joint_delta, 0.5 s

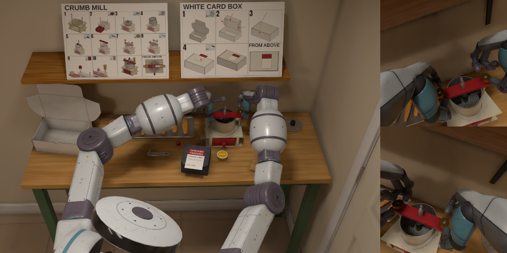R joints 118 12 -41 41 61 -74 2, 1066 -81 994, -6 26 -96, 94 34 4, 20, tips 14 30 132, 25 87 135, 9 55 93. L joints 129 24 -81 73 54 -77 81, 1004 43 995, 15 -21 -97, -90 -43 -4, 20, tips 24 -30 133, 26 -86 135, 9 -55 93. Torso joints 282. Base. Camera -399 -336 2303, 68 23 -69, 33 -95 1

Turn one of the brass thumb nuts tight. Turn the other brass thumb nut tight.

R484526489551510493524499t512500500i500499500m500499500 L500500500500500500500501t500500500i500500500m500500500 B500501503
